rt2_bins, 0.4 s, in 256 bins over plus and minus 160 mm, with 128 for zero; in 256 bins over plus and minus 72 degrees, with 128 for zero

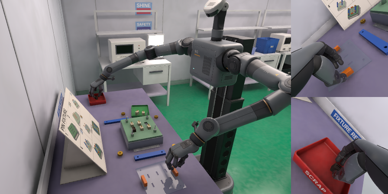R 727 -462 885, 12 2 -99, 96 23 12, 25, tips 17 26 124, 25 67 124, 6 67 125, -13 40 65. L 514 410 902, 13 -1 -99, -99 6 -13, 24, tips 17 -27 124, 25 -67 124, 6 -67 124, -13 -41 66. Camera 862 953 1521, -32 -84 -43, -93 36 0

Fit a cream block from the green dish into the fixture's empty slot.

0 126 130 147 128 128 127 200 128 131 128 128 126 128 128 126 128 128 128 128 128 128 128 128 128 128 192 128 128 128 128 128 128 128 128 128 128 128 128
